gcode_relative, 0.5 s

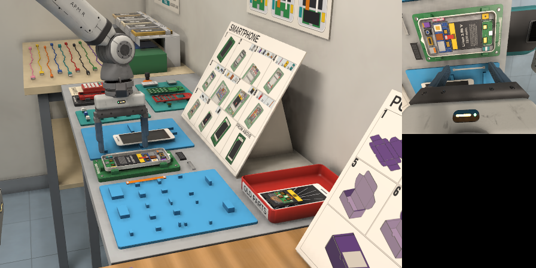R 460 101 29, 0 -13 -99, -100 -2 0, 92. Base. Camera 309 -1012 492, 27 89 -37, 96 -30 0

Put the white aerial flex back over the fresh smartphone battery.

G91 G1 X2.1 Y-0.1 Z-6.6
